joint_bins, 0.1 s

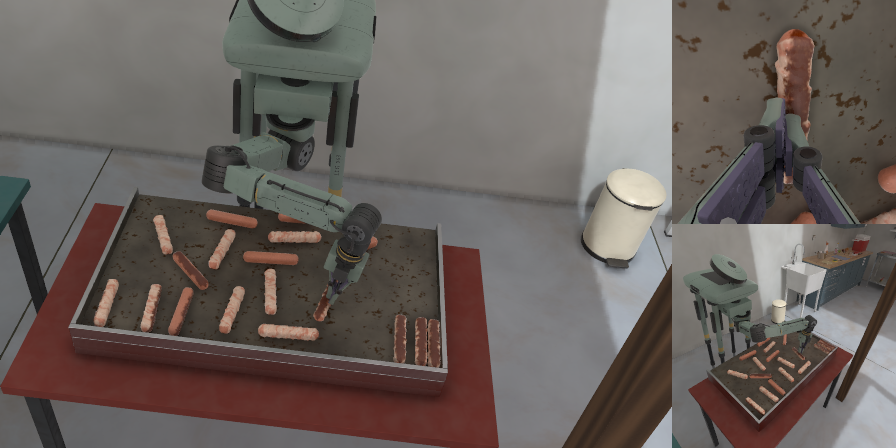R joints 27 113 -86 95 113 -102 83, 680 167 43, -4 -17 -98, -23 -96 18, 0. Torso joints 569. Base. Camera 1789 152 1284, -74 0 -68, -8 99 9

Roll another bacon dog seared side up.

129 128 130 127 130 127 127 85 128 128 128 128
